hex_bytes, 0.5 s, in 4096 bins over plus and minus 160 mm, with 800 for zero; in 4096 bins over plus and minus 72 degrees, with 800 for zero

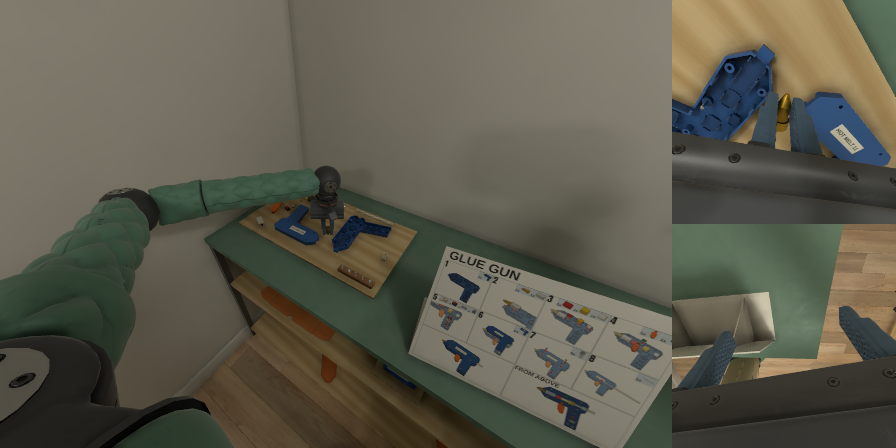R 723 312 273, 0 100 0, 94 0 -34, 110. L -32 599 664, -1 100 0, -100 -1 0, 14. Base. Head 20 40. Camera 1480, 0 65 76, 100 0 0

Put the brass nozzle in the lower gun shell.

80080080080080080000093B70480180A7FEA35E8A800800800800800
